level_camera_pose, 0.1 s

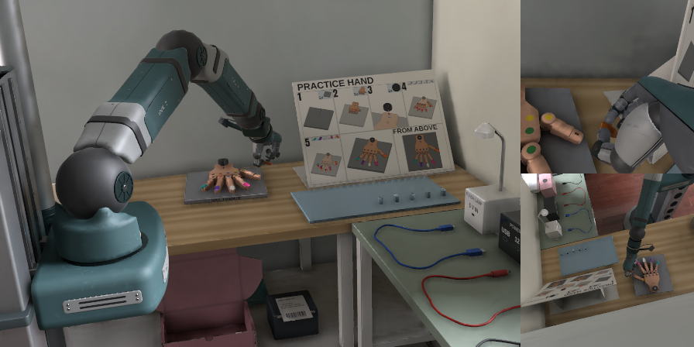R -19 529 1622, -15 95 27, 64 -11 76, 3, tips 18 33 106, 18 59 108, 6 43 69. Base. Camera 591, -2 32 95, 100 6 0
R495632655485595527564489576003t500500500i500500500m500500500 B500500500

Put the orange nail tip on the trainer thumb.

R495634656485595527564489576002t500500499i500498499
